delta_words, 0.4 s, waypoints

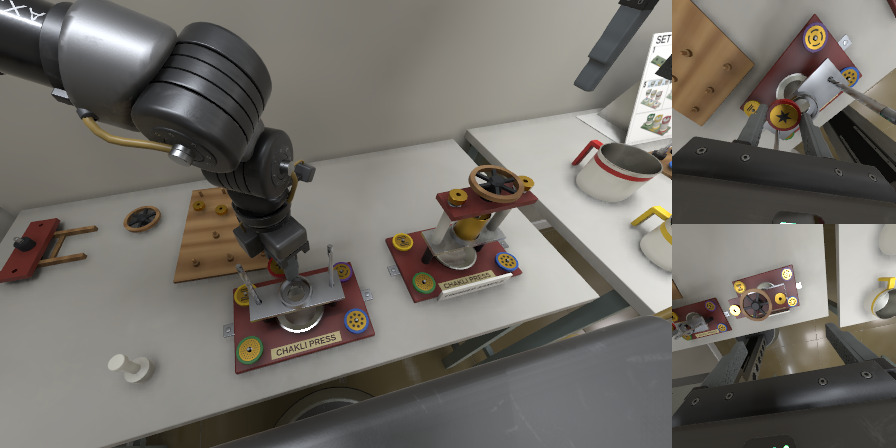R 339 128 327, 0 100 0, 97 0 24, 110. L -91 384 230, 0 100 0, 69 0 -72, 46. Base. Camera 538, 0 78 63, 100 0 0

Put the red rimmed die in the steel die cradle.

R left 1 away 1 L right 20 down 22 near 27 tipaway 0 close 8 B500500501
